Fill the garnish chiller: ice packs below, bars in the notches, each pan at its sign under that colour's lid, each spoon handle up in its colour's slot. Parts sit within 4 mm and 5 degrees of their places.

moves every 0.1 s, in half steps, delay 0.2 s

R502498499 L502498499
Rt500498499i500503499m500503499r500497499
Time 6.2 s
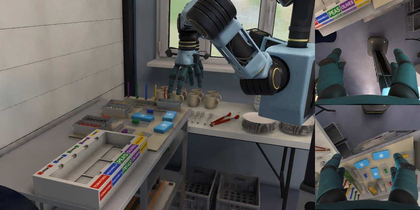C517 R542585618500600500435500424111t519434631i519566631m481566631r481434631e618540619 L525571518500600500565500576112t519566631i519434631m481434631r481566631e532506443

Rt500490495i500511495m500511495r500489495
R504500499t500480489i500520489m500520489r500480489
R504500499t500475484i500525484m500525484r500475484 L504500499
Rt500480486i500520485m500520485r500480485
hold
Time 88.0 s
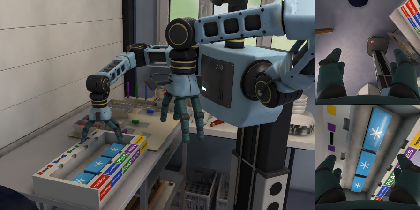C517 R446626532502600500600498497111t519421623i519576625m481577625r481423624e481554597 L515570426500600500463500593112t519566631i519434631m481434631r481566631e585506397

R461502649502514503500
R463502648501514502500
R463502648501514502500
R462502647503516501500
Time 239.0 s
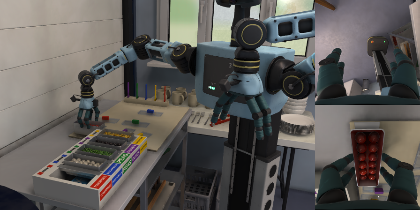C517 R418637595500600501533500594053t518465631i519535631m481535631r481465631e485548614 L552570430500600500434500575112t519566631i519434631m481434631r481566631e628507426

Rr500514498
Rt500509498i500484497m500485497r500515497
Rt500510499m500484497r500516497
Ri500483497
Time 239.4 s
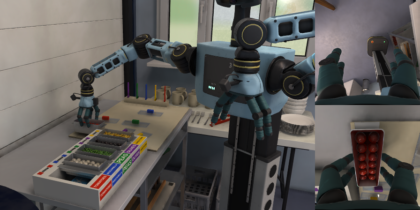C517 R418635595500600501533500594054t518465631i519535631m481535631r481465631e485547614 L552570430500600500434500575112t519566631i519434631m481434631r481566631e628507426

R503492498
R504472495
R503444491
R506412477
R508390457e514486510
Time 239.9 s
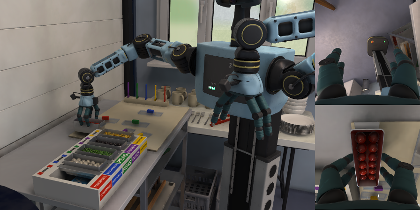C517 R418633594500600501533500594054t518465631i519535631m481535631r481465631e485547614 L552570430500600500434500575112t519566631i519434631m481434631r481566631e628507426

R511388429e509496506
R513398403
R515418380
R517436365497500499500
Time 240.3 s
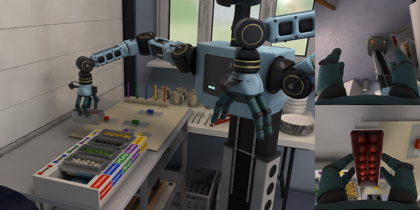C517 R419618587499600501533500594054t518465631i519535631m481535631r481465631e488544616 L552570430500600500434500575112t519566631i519434631m481434631r481566631e628506426

R516456356
R518470352
R519484349
R519492349
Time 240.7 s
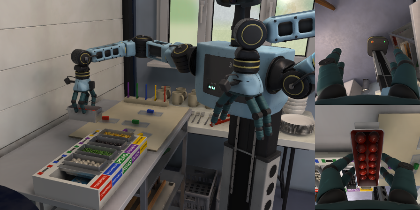C517 R421608566500600500533500594054t518465631i519535631m481535631r481465631e484548613 L552570430500600500434500575112t519566631i519434631m481434631r481566631e628506426

R519500347
R519506347
R519510347e444544400
R519512349e449542390
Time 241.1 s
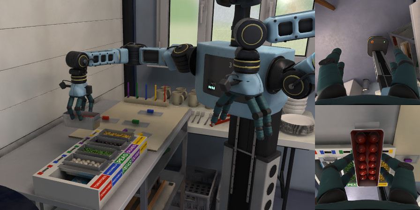C517 R423608542500600500533500594054t518465631i519535631m481535631r481465631e474556603 L552570430500600500434500575112t519566631i519434631m481434631r481566631e628506426

R519512349e456538381
R519512349e464536375
R520514348e473526374
R519516349
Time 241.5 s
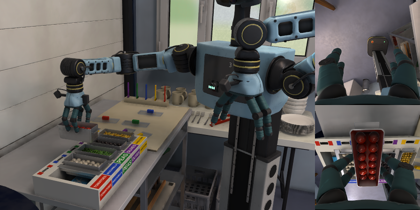C517 R426610518500600500533500594054t518465631i519535631m481535631r481465631e465563586 L552570430500600500434500575112t519566631i519434631m481434631r481566631e628506426

R519518354
R518522359
R518526374
R515530392
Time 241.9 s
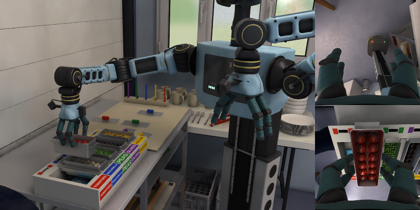C517 R428613494500600500533500594054t518465631i519535631m481535631r481465631e462567565 L552571429500600500434500575112t519566631i519434631m481434631r481566631e628506426

R512532423
R508532450
R504524476
hold
